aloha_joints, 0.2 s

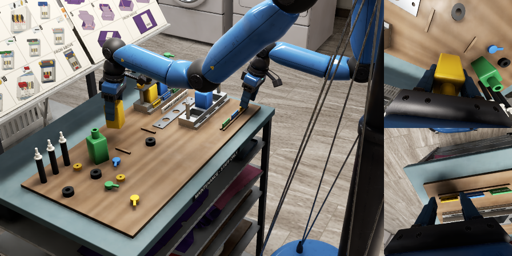R joints -17 -12 114 -2 -88 10, 402 -125 57, 24 3 -97, -12 99 0, 54. L joints 6 35 63 -3 -92 18, 662 289 121, 11 7 -99, -41 91 2, 53. Torso joints 804. Base. Camera -419 1220 941, 53 -66 -54, -79 -61 -3
[0.103, 0.618, 1.098, -0.055, -1.598, 0.310, 0.57, -0.302, -0.208, 1.984, -0.043, -1.531, 0.178, 0.57, 0.804, 0.000, 0.000, 0.000]

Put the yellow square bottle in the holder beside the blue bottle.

[0.038, 0.550, 1.302, -0.020, -1.762, 0.026, 0.48, -0.304, -0.209, 1.982, -0.043, -1.529, 0.179, 0.57, 0.804, 0.000, 0.000, 0.000]
